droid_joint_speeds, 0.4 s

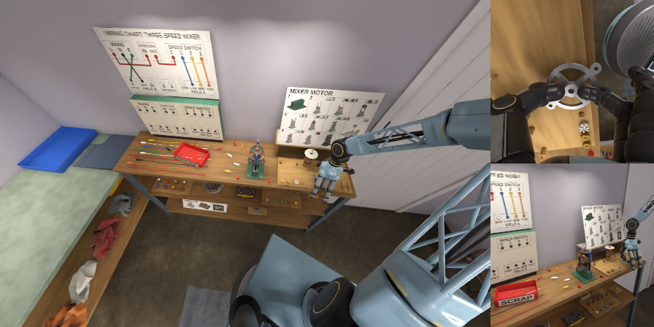R joints 18 39 38 121 -43 35 -141, 597 128 28, -1 0 -100, -98 -20 1, 17, tips 0 -23 158, 30 95 176, 0 18 160, -30 95 176. Torso joints 530. Camera 14 242 806, 50 31 -81, 53 -85 0

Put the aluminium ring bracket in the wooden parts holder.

[-0.06, 0.07, -0.08, 0.00, -0.08, -0.07, 0.07, 0.98, 0.000, -0.003, 0.001, 0.000, -0.002, 0.000, 0.000, 0.005, 0.003, 0.000, -0.002, 0.002, 0.000]
